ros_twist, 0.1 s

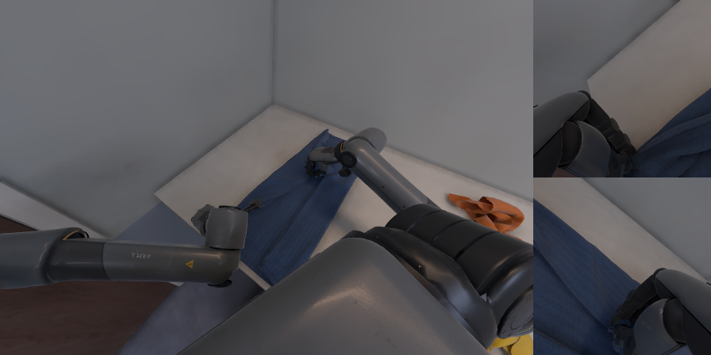R 383 -408 840, 0 -1 -100, 96 29 0, 0, tips 16 47 119, 24 58 125, 6 59 124, -13 52 121. L 378 -29 831, 0 0 -100, -94 -35 0, 0, tips 15 -40 123, 24 -51 125, 6 -51 124, -13 -48 121. Base. Head -31 52. Camera 115 -39 1350, 53 -32 -78, -52 -85 0

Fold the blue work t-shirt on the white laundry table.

right_twist: {linear: {x: 0.027, y: -0.012, z: 0.053}, angular: {x: 0.00, y: 0.00, z: 0.00}}
right_gripper: {position: 0.000}
right_thumb: {thumb_x: 0.000, thumb_y: 0.000, thumb_z: 0.000}
right_index: {index_x: 0.000, index_y: 0.000, index_z: 0.000}
right_middle: {middle_x: 0.000, middle_y: 0.000, middle_z: 0.000}
right_ring: {ring_x: 0.000, ring_y: 0.000, ring_z: 0.000}
left_twist: {linear: {x: 0.012, y: 0.003, z: 0.030}, angular: {x: 0.00, y: 0.00, z: 0.00}}
left_gripper: {position: 0.000}
left_thumb: {thumb_x: 0.000, thumb_y: 0.000, thumb_z: 0.000}
left_index: {index_x: 0.000, index_y: 0.000, index_z: 0.000}
left_middle: {middle_x: 0.000, middle_y: 0.000, middle_z: 0.000}
left_ring: {ring_x: 0.000, ring_y: 0.000, ring_z: 0.000}
cmd_vel: {linear: {x: 0.000, y: 0.000}, angular: {z: 0.00}}
head: {pan: 0.00, tilt: 0.00}
